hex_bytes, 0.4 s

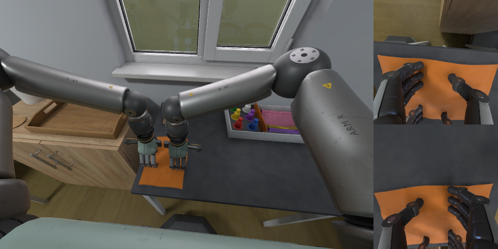R -31 549 275, 0 100 -1, -9 -1 -100, 49, tips 0 -34 145, 23 32 147, 0 33 147, -23 33 146. L -155 549 288, -1 100 -2, 10 2 100, 50, tips 0 35 145, 23 -33 147, 0 -33 147, -23 -33 147. Base. Head 5 48. Camera 569, 0 75 67, 100 0 0

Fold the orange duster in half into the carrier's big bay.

8048008188008008009A58008008008008008008008008008008008007FC80081980080080099E800800800800800800800800800800800800800800800800800
